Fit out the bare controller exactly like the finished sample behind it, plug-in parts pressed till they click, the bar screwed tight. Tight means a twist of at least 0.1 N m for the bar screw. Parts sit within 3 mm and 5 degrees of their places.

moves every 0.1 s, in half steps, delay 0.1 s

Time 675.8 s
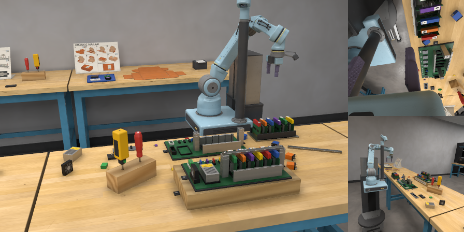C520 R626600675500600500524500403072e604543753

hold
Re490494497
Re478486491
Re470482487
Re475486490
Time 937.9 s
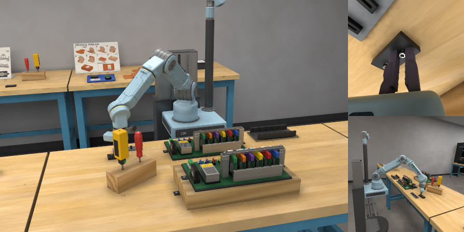C520 R438669598500600500596500470010e485573646

hold
hold
hold
R500490500
R503480501
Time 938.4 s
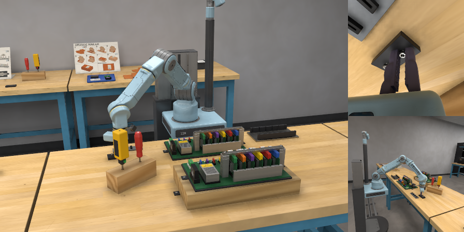C520 R438669598500600500596500470009e485573646

R513470502500506500500
R529468503500516500500
R554468504500530500500
R577470509500542500500
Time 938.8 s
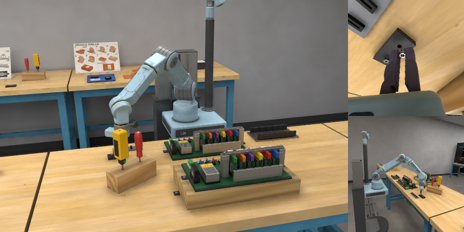C520 R441663598500600500594500465009e489569648

R595470511500548500500
R599468512500552500500
R599468512500554500500
R601468511500554500500e590474521
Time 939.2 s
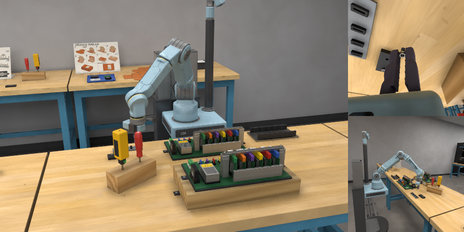C520 R458657600500600500579500439009e505560652

R601468511502554499500
R601468511502554499500
R599470510500552500500
R603468511500554500500
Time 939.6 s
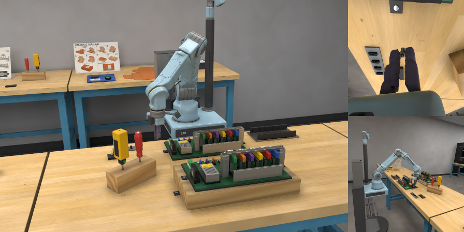C520 R482649603500600500543500410009e524555658

R601470511500554500500
R599470512500552500500
R597470511500552500500
R590472509500548500500
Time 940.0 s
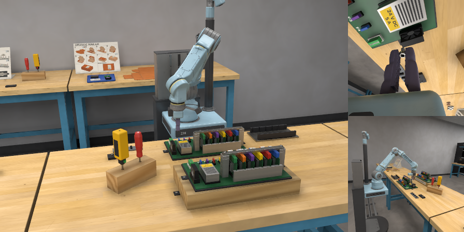C520 R502643605500600500509500400009e541552667

R573482508499540498500e557506531
R555496506499530498500e545510520
R530514502500516500500
R511524500500506500500
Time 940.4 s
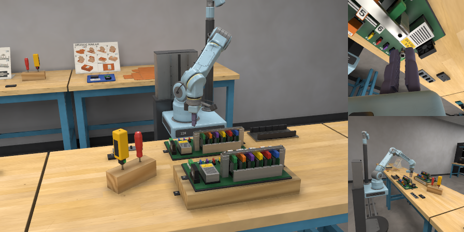C520 R521639608500600500473500404009e554553674

R503518501
hold
R500500500
hold
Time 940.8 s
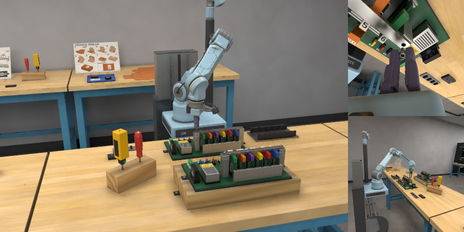C520 R522642608500600500470500405009e555554673

hold
hold
R498504501
R498508501
R498508501499500498500
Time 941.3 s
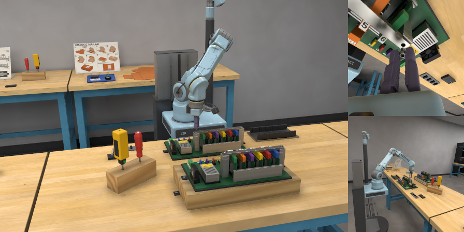C520 R522642608500600500470500404009e555554673

R500508500
R500508500
R500508500
R500508500
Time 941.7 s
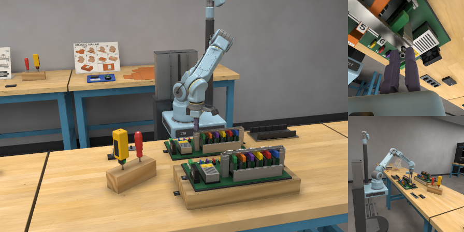C520 R522644608501600500470500404009e555555672

R500506500
R500504500
hold
hold
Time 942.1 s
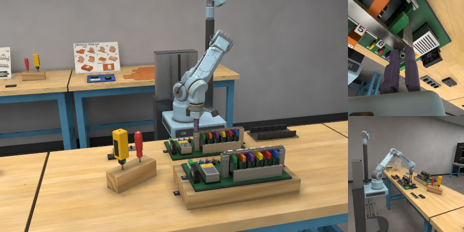C520 R522645608501600500470500404009e555555671

hold
R500502500
R500504500
R500506500
hold
R500502500
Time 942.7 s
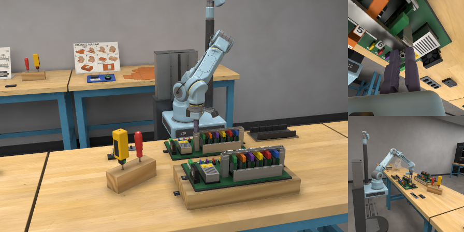C520 R522646608501600500470500404009e555556671

hold
hold
hold
R499500498500500500513
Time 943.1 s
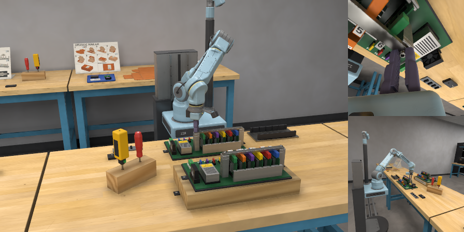C520 R522647608501600500470500404009e555556671

hold
hold
hold
hold
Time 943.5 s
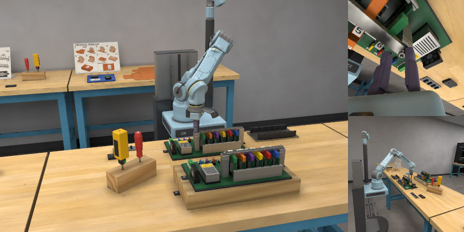C520 R522647608501600500470500404023e555556671

R499496498
R498490494
R498484494
R496482499500498500500
R474492509500486500500
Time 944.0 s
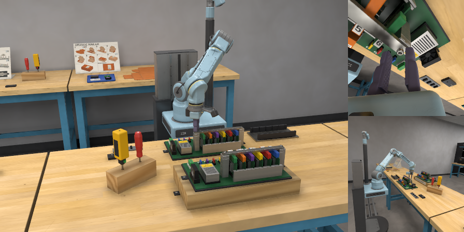C520 R522645607501600500470500404023e555555671

R443506518500472500500
R417514525500460500500
R406516527500452500500
R401516526500448500500
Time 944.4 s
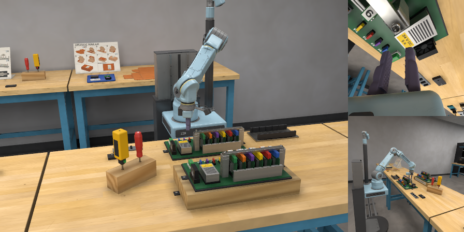C520 R511645610501600500489500401023e546552670

R400516522501446502500
R400518518501446502500
R396518511500444500500
R397516502502444499500
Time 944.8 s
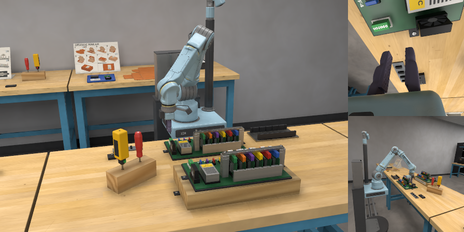C520 R489649615500600500530500405023e529549666

R397518496501442502500
R400520486500442500500
R399518478500442500500e422530466
R403518466500444500500
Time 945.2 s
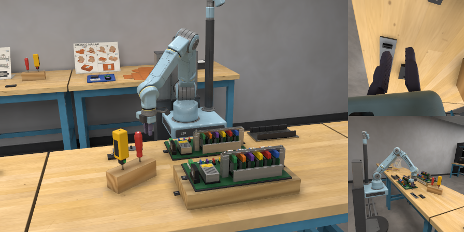C520 R466653614500600500568500426023e510552660

R407520458500442500500
R408520454500444500500
R413518450498446501500
R424516452498452501500
